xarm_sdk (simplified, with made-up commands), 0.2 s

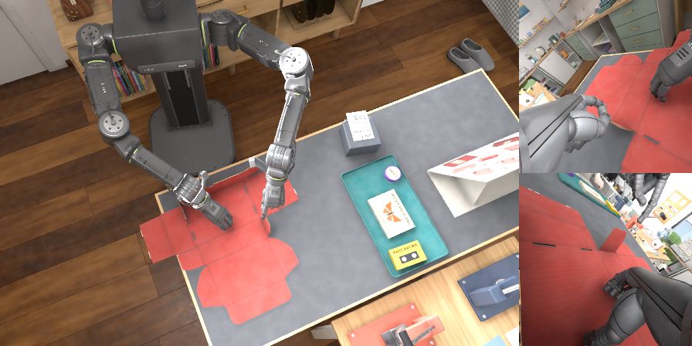R 636 108 14, 1 0 -100, 64 77 1, 64, tips 12 0 104, 17 76 105, 3 77 105, -11 78 103, -23 79 90. L 645 269 121, -9 -4 -99, -97 22 8, 0, tips 28 -66 79, 24 -92 102, 5 -34 54, -9 -32 49, -19 -31 46. Base. Camera 1041 141 1440, -35 8 -93, 16 99 3
right.set_servo_cartesian([635.5, 108.3, 14.1, 179.5, 0.2, 140.4])
right.set_gripper_position(672)
right.move_thumb(11.7, 0.1, 104.0)
right.move_index(16.9, 76.3, 105.3)
right.move_middle(3.1, 76.5, 104.6)
right.move_ring(-10.6, 78.3, 102.6)
right.move_little(-23.1, 78.9, 90.0)
left.set_servo_cartesian([645.2, 268.5, 121.1, 175.3, -3.6, -102.5])
left.set_gripper_position(0)
left.move_thumb(27.6, -65.5, 79.2)
left.move_index(24.3, -92.1, 101.9)
left.move_middle(4.7, -34.0, 54.1)
left.move_ring(-8.6, -31.6, 49.3)
left.move_little(-18.6, -31.1, 46.2)
base.move(0.0, 0.0, 0.0)

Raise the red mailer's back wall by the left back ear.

right.set_servo_cartesian([627.9, 97.2, 3.3, 180.1, -0.3, 139.6])
right.set_gripper_position(657)
right.move_thumb(12.7, 2.0, 104.4)
right.move_index(17.3, 77.0, 105.5)
right.move_middle(3.9, 77.3, 104.9)
right.move_ring(-10.5, 78.5, 102.6)
right.move_little(-22.9, 78.8, 90.6)
left.set_servo_cartesian([642.3, 258.1, 119.1, 175.2, -3.6, -103.3])
left.move_thumb(27.6, -65.6, 79.1)
left.move_index(24.3, -92.1, 102.0)
left.move_middle(4.7, -34.1, 54.0)
left.move_ring(-8.7, -31.6, 49.7)
left.move_little(-18.4, -31.1, 46.1)
base.move(6.1, 1.5, 0.4)
